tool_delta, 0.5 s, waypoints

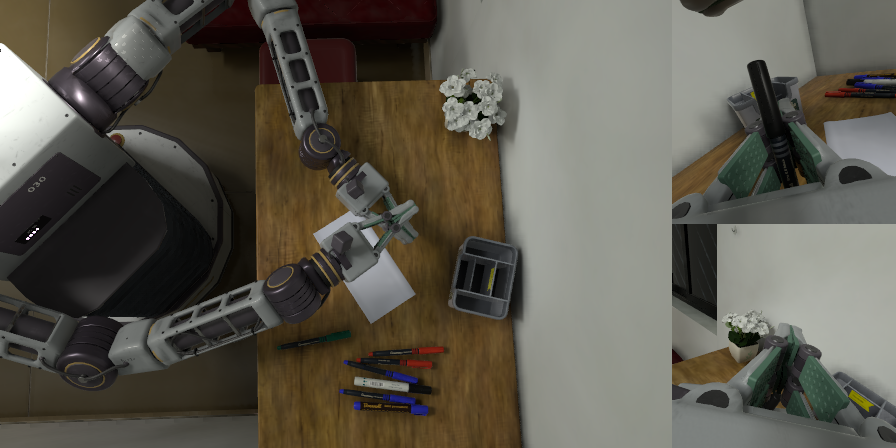R 125 954 176, 81 3 59, 59 9 -81, 0. L 142 1076 157, 71 8 -70, -71 0 -71, 1. Camera 1150, 1 99 16, 100 -1 0

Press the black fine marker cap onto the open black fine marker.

R489485497505502503500 L501498481500500500499
